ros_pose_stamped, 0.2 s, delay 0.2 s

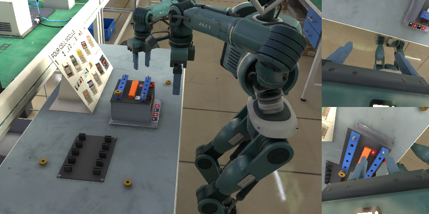R 478 -85 198, 1 1 -100, -78 -63 -1, 44. L 328 257 330, 0 0 -100, 0 -100 0, 110. Base. Camera 336 1124 824, 4 -82 -57, -100 -7 4
right_pose: {position: {x: 0.4777, y: -0.0855, z: 0.1978}, orientation: {x: -0.903, y: 0.430, z: -0.004, w: 0.006}}
right_gripper: {position: 0.0443}
left_pose: {position: {x: 0.3285, y: 0.2567, z: 0.3298}, orientation: {x: 1.000, y: 0.001, z: 0.000, w: 0.001}}
left_gripper: {position: 0.1100}
base: {forward: 0.0000, left: 0.0000, turn_left: 0.000}

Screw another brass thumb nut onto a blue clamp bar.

right_pose: {position: {x: 0.4325, y: -0.1700, z: 0.1974}, orientation: {x: -0.993, y: 0.117, z: -0.003, w: 0.004}}
left_pose: {position: {x: 0.3284, y: 0.2566, z: 0.3299}, orientation: {x: 1.000, y: 0.001, z: 0.000, w: 0.000}}
base: {forward: 0.0000, left: -0.0002, turn_left: 0.000}
